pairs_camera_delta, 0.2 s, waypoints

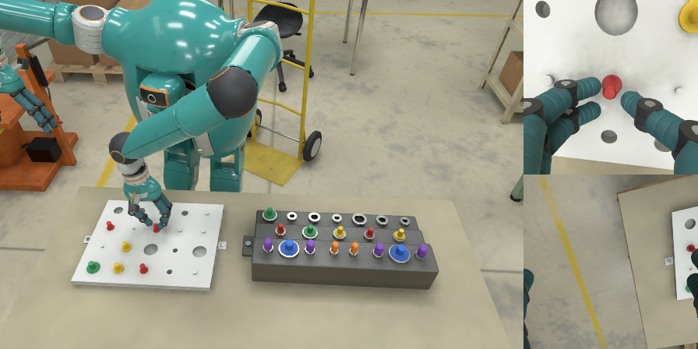R -578 -129 943, 0 73 69, 97 16 -17, 126, tips 0 -75 146, 12 74 147, -12 74 147. L -278 121 1014, 10 77 64, -99 3 11, 16, tips 0 17 145, 12 -16 147, -12 -16 147. Base. Camera 830, 0 -73 -69

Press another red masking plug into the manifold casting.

R: position x=+0 y=+0 z=+0 index index_x=+0 index_y=+0 index_z=+0 middle middle_x=+0 middle_y=+0 middle_z=+0 | L: position x=+0 y=+4 z=+4 rotation rx=+0.0 ry=+0.0 rz=+0.1 grip=-10 thumb thumb_x=+0 thumb_y=-5 thumb_z=+0 index index_x=+0 index_y=+6 index_z=+0 middle middle_x=+0 middle_y=+4 middle_z=+0 | base forward=+0 left=+0 turn_left=+0.0
